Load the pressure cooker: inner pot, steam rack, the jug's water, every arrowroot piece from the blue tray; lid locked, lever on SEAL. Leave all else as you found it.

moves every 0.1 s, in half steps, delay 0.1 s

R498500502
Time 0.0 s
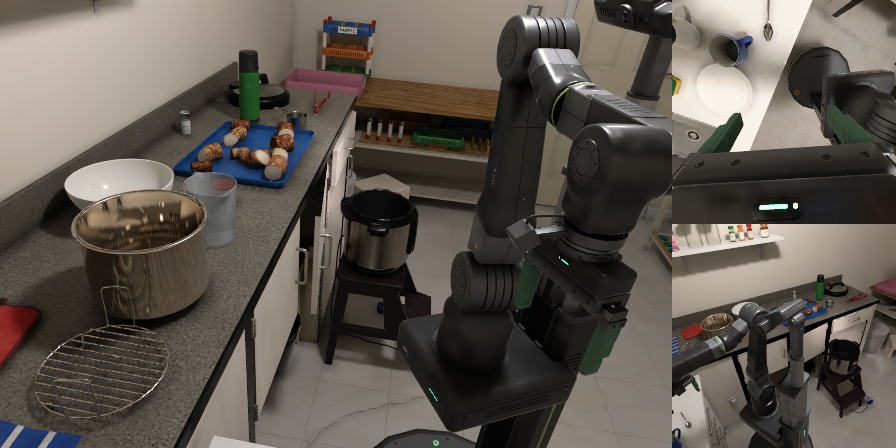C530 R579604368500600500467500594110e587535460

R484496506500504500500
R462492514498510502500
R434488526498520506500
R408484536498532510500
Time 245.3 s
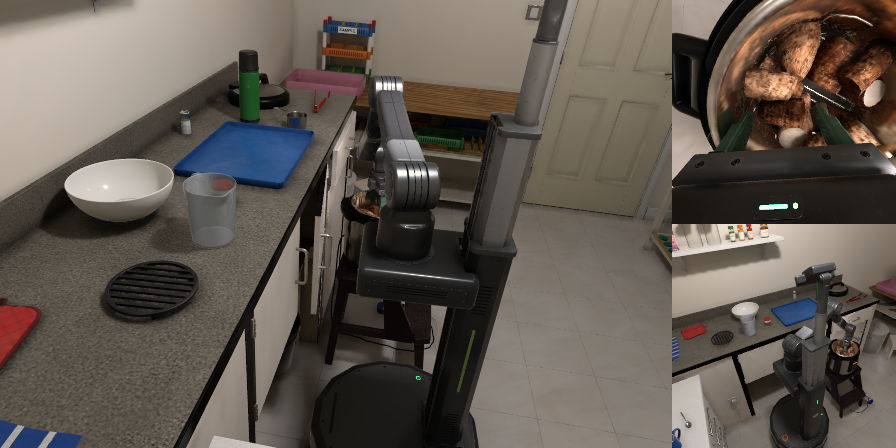C530 R558730692500600500532500405099e549597632

R508398484500472500500
R512408476498466500500
R510430478498470500500
R506454486500478500500
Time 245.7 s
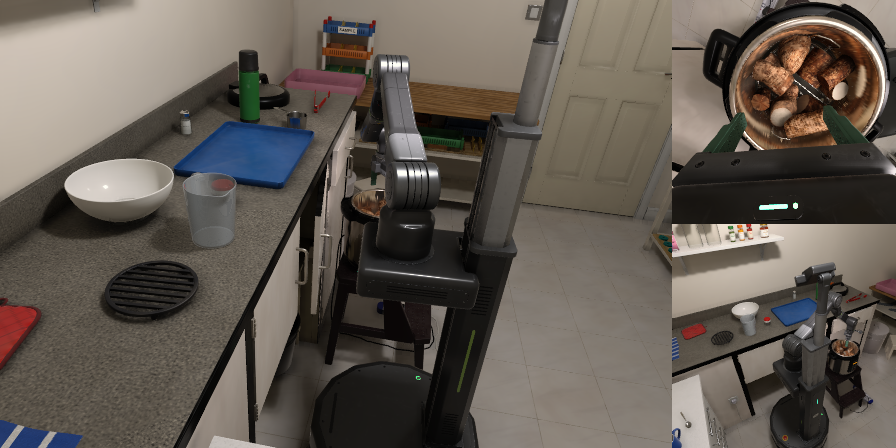C530 R560709688500600500552500414100e550581626

R504478492500488500500
hold
R500498498
hold
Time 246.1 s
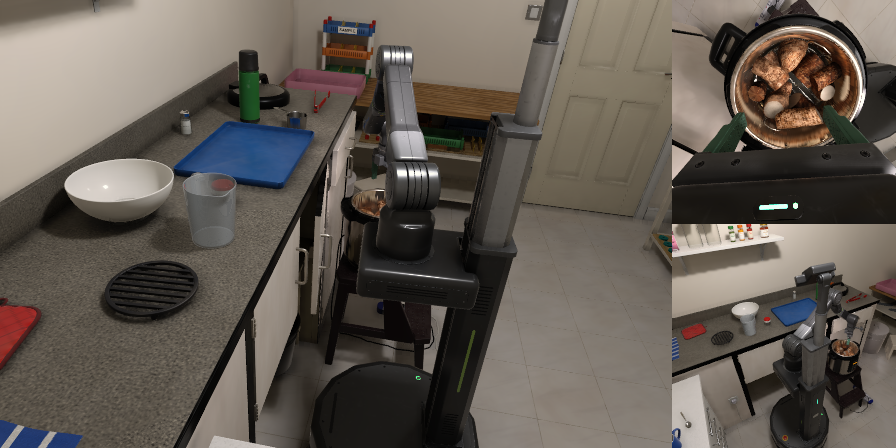C530 R561705687499600500558500419100e551579624

hold
hold
R498500498
R496500498
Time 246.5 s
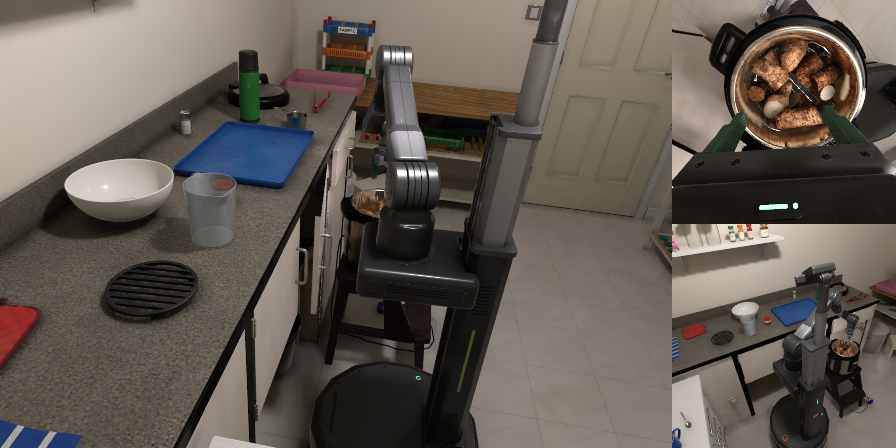C530 R561705687500600500558500419100e551579624

hold
hold
hold
R506482484
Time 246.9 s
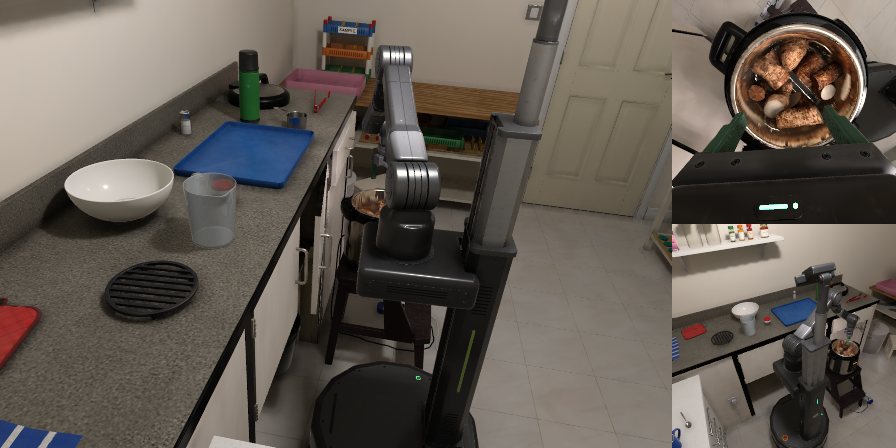C530 R560705687500600500558500419100e550579624

R514460466
R522436450
R526422438
R526418434
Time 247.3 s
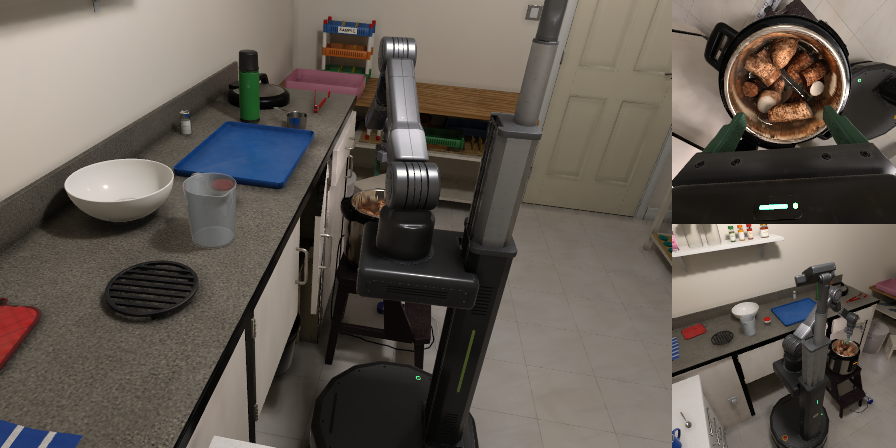C530 R564695679499600500558500419100e553565615

R524424438
R520442452
R514460468
R506480482
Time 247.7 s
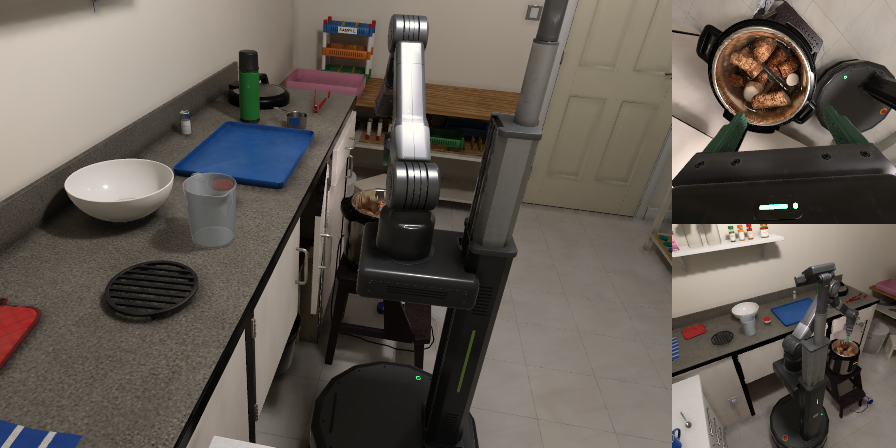C530 R569680667499600500558501419100e556553605

hold
hold
hold
R486492480500496500497
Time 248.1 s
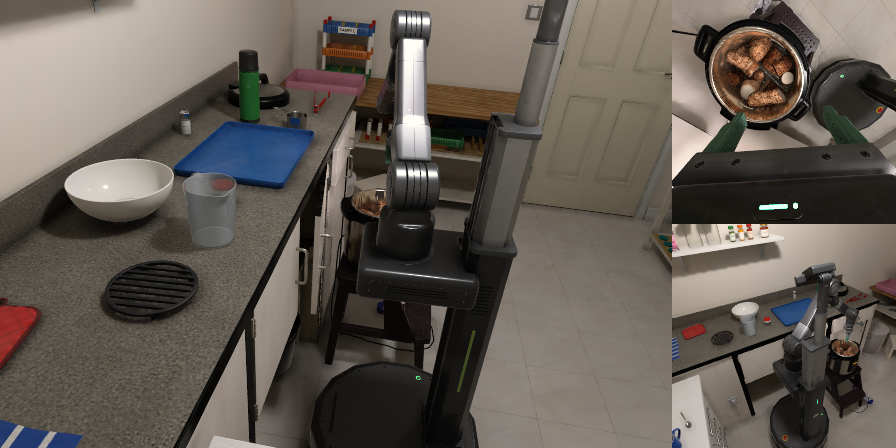C530 R570679666499600500558500419100e556552604

R472484456500490500500
R456476432500484500500
R446470416498478500500
R438466406498472502497
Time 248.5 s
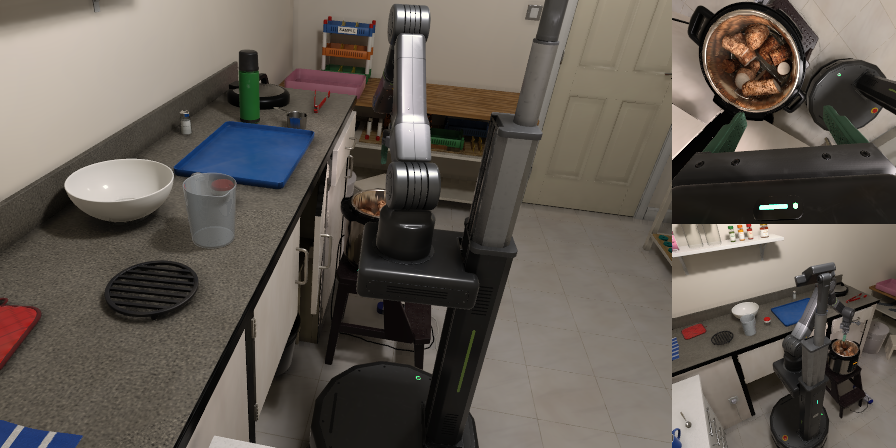C530 R563675655500600500565500424097e552544594

R436466400498466502500
R438466398496462502497
R438466398496460502500
R438466398496456502497
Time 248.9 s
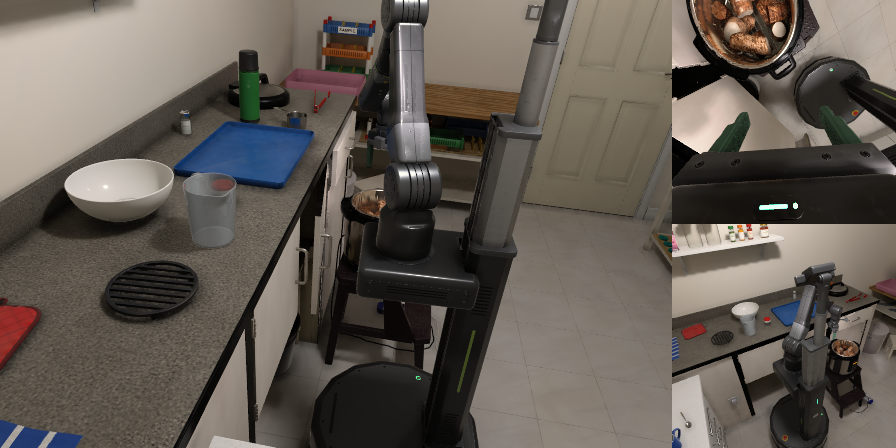C530 R549668633499600498583500444091e547534576

R439466396496452502500
R441466396494448502497
R441466394494446502500
R441468394494444502497
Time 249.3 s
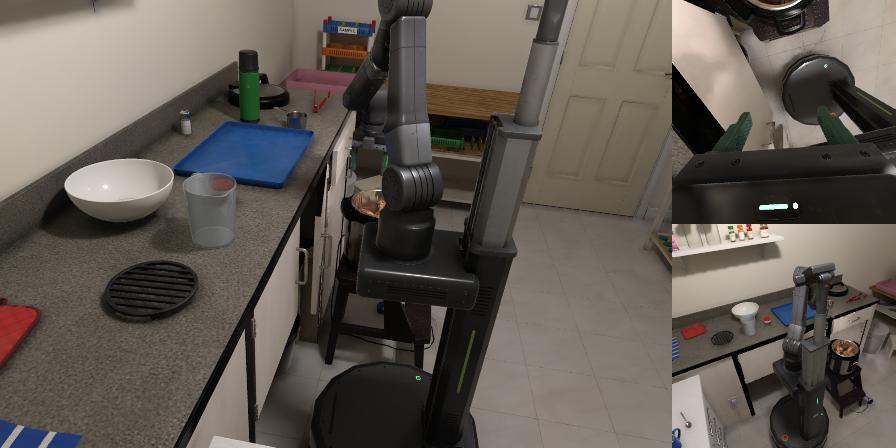C530 R536660610499600495598499479085e546527555

R443468394494442502500
R443468392494440500497
R445470392494438500500
R447470392494436500497
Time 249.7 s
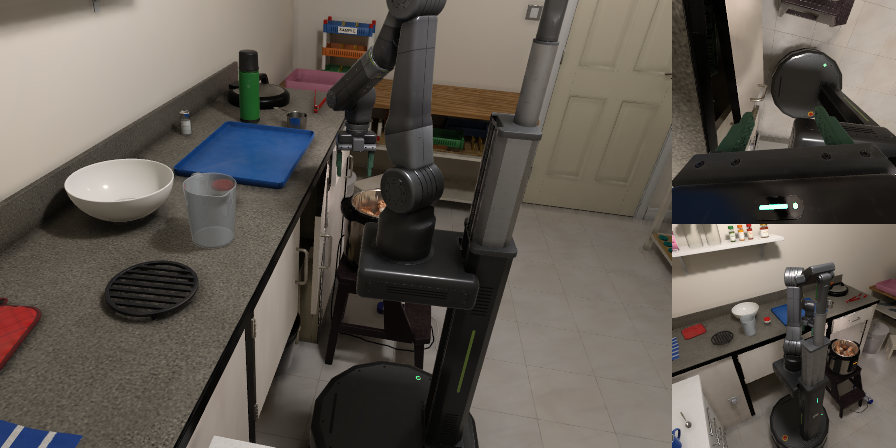C530 R524654587503600492597499524079e552524537

R447470392494436498500
R449472392492434498497
R449472392492434498500
R451472392494436496497
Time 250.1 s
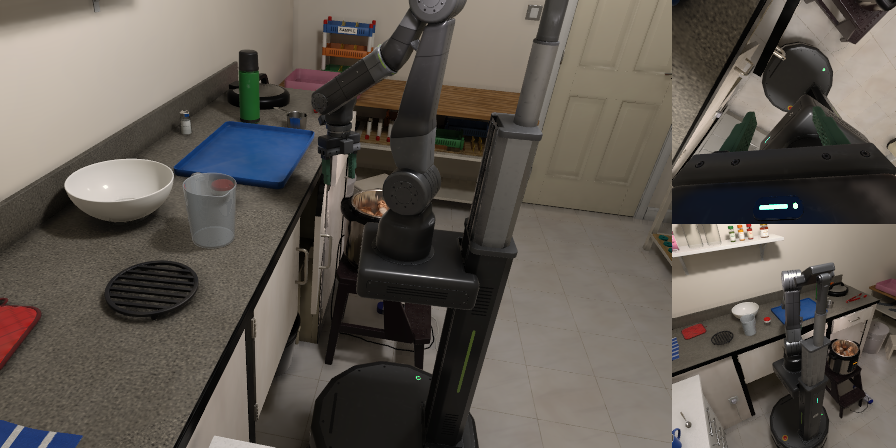C530 R513647563509599491574499568073e561524530

R451472390496436496500
R451474390496436496497
R451474390496436496500
R451474390496438496497
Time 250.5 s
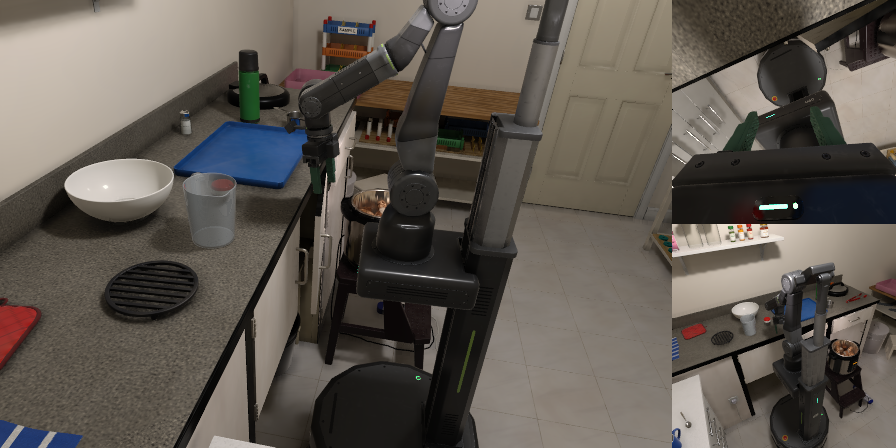C530 R503642539516599496533499594067e562524531

R451474388496440496500
R451476388496442496497
R451476390498446494500
R447476392500448494497
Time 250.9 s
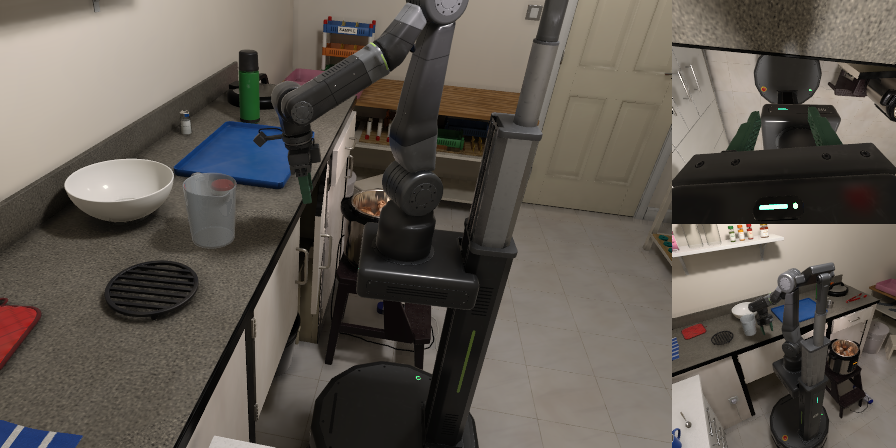C530 R493636515520598503488499599061e553524527

R445478392500450496500
R439482394498456498497
R436484398498460498500
R430488412500466498497
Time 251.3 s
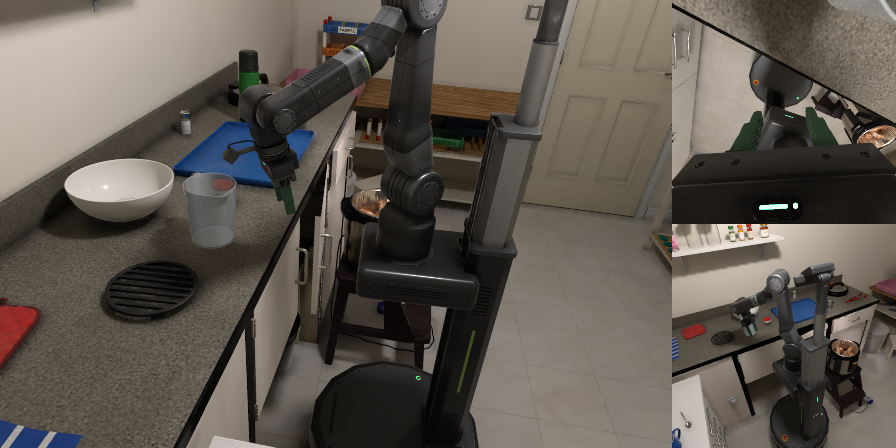C530 R481632491520597511453500589055e539526515

R430492430500474498500
R440496454500484498500
R458498474500490500500
R480500490
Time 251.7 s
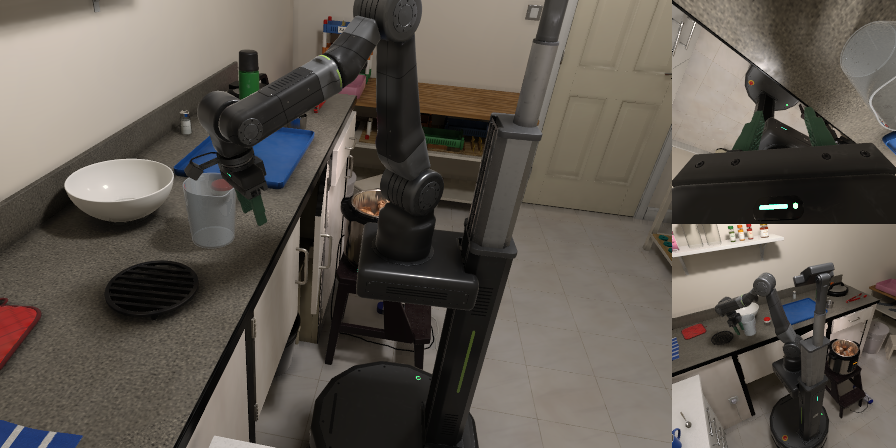C530 R467630478520597516439500579052e528531506

hold
R502498502
hold
hold
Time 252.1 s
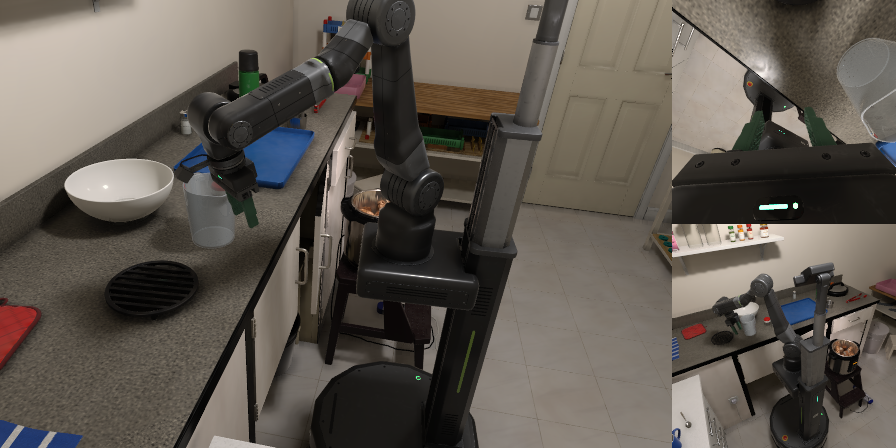C530 R465630477519597516438500578052e528531505

hold
R502498504
R504498506
hold
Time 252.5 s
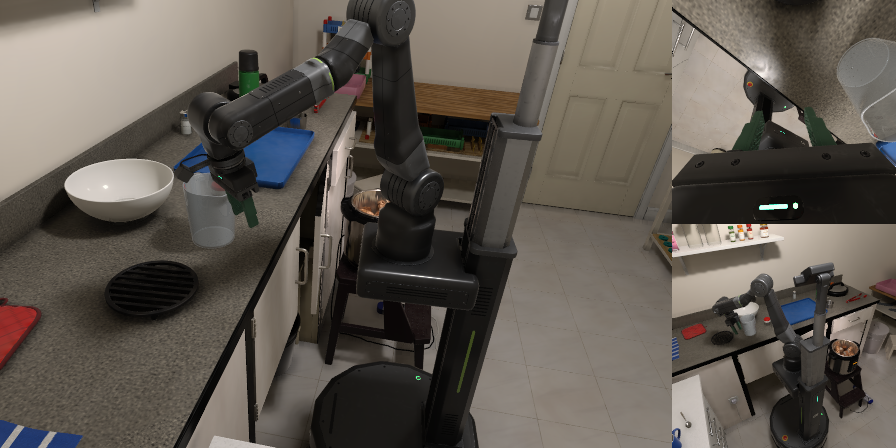C530 R466630477519597516438500578052e528531506

hold
hold
B498500500
B493498500
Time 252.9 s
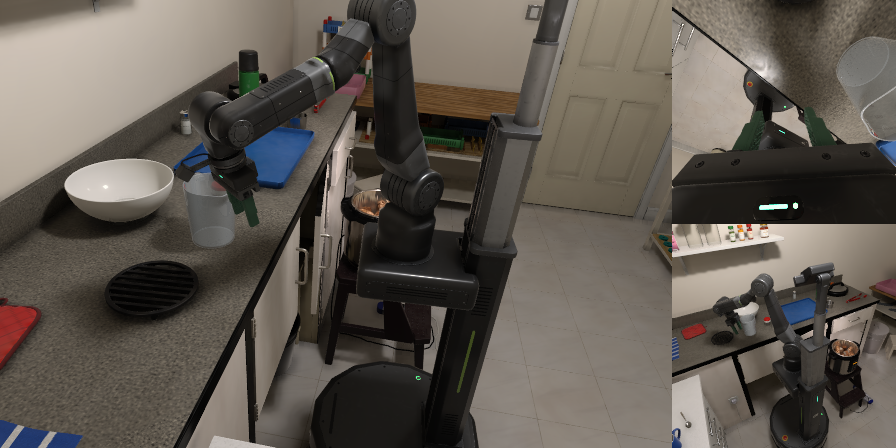C530 R466630477519597516438500578052e528531506

B485495500
B477492500
B469490500
B461488500
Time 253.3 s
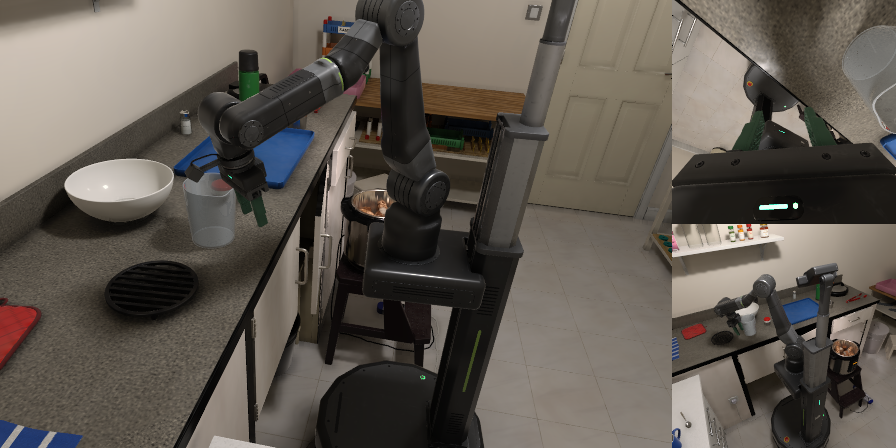C530 R474630479519597516438500578052e538531508

B455485500
B450483501
B445482501
B441481500
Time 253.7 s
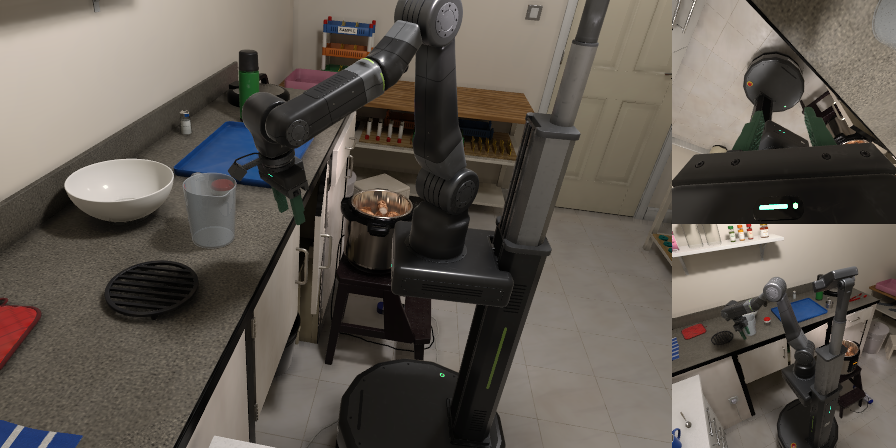C530 R495630483519597516438500578052e561531512

B438480500
B436479500
B435479500
B435479500
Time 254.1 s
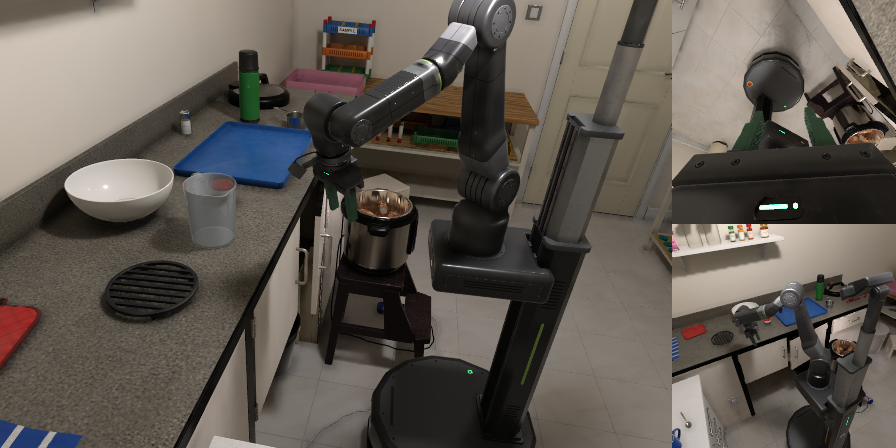C530 R524630489519597516438500578052e590531518

B436479501
B439480501
B443481500
B447483500
